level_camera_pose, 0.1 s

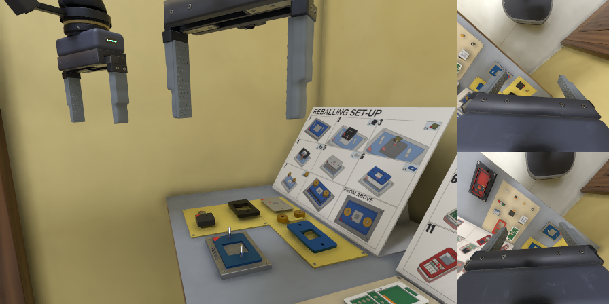R 3 0 240, 0 100 0, -85 0 53, 110. L -213 12 421, 0 100 0, -85 0 53, 110. Base. Camera 1078, 0 18 98, 100 2 0
R501500310500600500415500553110 L447503355500600500415500553110 B500500500

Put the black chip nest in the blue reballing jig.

B501501499
